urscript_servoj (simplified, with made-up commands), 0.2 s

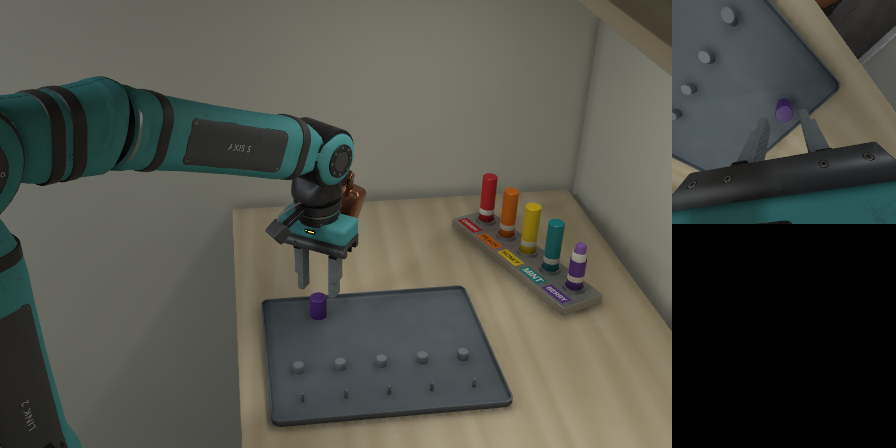R joints -57 -8 122 0 65 -13, 326 406 62, 0 0 -100, -94 34 0, 41. Camera 486 -692 823, -10 86 -51, 99 12 0
servoj([-0.9919, -0.1336, 2.1360, -0.0003, 1.1347, -0.2271])
rq_move(159)

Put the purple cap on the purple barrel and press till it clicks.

servoj([-0.9919, -0.1349, 2.1378, 0.0025, 1.1360, -0.2276])
